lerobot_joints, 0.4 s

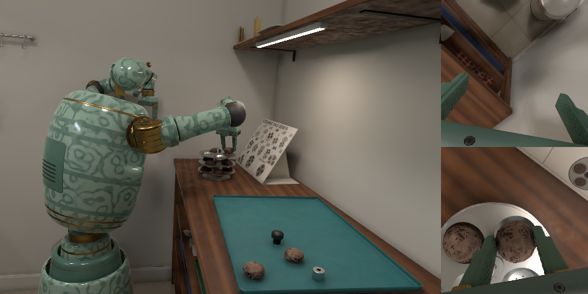R joints 123 27 -100 81 -112 94 9, 646 -131 145, 24 6 -97, 28 -96 1, 46. L joints 143 57 -99 114 164 -128 105, 445 263 241, 0 0 -100, 0 100 0, 110. Torso joints 183. Base. Camera -511 -1144 450, 72 67 -19, 69 -72 6
{"right_j1.pos": 122.9, "right_j2.pos": 27.0, "right_j3.pos": -99.9, "right_j4.pos": 81.2, "right_j5.pos": -112.4, "right_j6.pos": 94.4, "right_j7.pos": 9.3, "right_grip.pos": 42, "left_j1.pos": 143.3, "left_j2.pos": 56.7, "left_j3.pos": -98.5, "left_j4.pos": 113.8, "left_j5.pos": 163.9, "left_j6.pos": -128.4, "left_j7.pos": 104.7, "left_grip.pos": 100, "t1.pos": 182.9, "forward.pos": 0.0, "left.pos": 0.0, "turn_left.pos": 0.0}

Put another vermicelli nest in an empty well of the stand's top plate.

{"right_j1.pos": 121.6, "right_j2.pos": 27.1, "right_j3.pos": -100.0, "right_j4.pos": 81.8, "right_j5.pos": -113.0, "right_j6.pos": 93.2, "right_j7.pos": 10.4, "right_grip.pos": 51, "left_j1.pos": 143.3, "left_j2.pos": 56.7, "left_j3.pos": -98.5, "left_j4.pos": 113.8, "left_j5.pos": 163.9, "left_j6.pos": -128.4, "left_j7.pos": 104.6, "left_grip.pos": 100, "t1.pos": 182.9, "forward.pos": 0.0, "left.pos": 0.0, "turn_left.pos": 0.0}
